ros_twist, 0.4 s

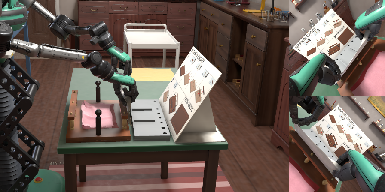R 498 -324 881, 19 -2 -98, 95 27 18, 0, tips 13 35 125, 20 48 121, 4 49 121, -10 38 59, -21 37 55. L 485 -134 912, 0 -2 -100, -94 35 0, 0, tips 12 -36 125, 21 -47 121, 4 -49 120, -10 -38 58, -21 -37 55. Base. Camera 373 -1683 1406, 13 93 -34, 99 -13 3

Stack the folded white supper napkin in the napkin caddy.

right_twist: {linear: {x: -0.035, y: -0.001, z: -0.005}, angular: {x: -0.02, y: -0.04, z: -0.01}}
right_gripper: {position: 0.000}
right_thumb: {thumb_x: 0.000, thumb_y: 0.000, thumb_z: 0.000}
right_index: {index_x: 0.000, index_y: 0.000, index_z: 0.000}
right_middle: {middle_x: 0.000, middle_y: 0.000, middle_z: 0.000}
right_ring: {ring_x: 0.000, ring_y: 0.000, ring_z: 0.000}
right_little: {little_x: 0.000, little_y: 0.000, little_z: 0.000}
left_twist: {linear: {x: -0.043, y: 0.000, z: -0.014}, angular: {x: 0.00, y: 0.00, z: 0.00}}
left_gripper: {position: 0.000}
left_thumb: {thumb_x: 0.000, thumb_y: 0.000, thumb_z: 0.000}
left_index: {index_x: 0.000, index_y: 0.000, index_z: 0.000}
left_middle: {middle_x: 0.000, middle_y: 0.000, middle_z: 0.000}
left_ring: {ring_x: 0.000, ring_y: 0.000, ring_z: 0.000}
left_little: {little_x: 0.000, little_y: 0.000, little_z: 0.000}
cmd_vel: {linear: {x: 0.000, y: 0.000}, angular: {z: 0.000}}
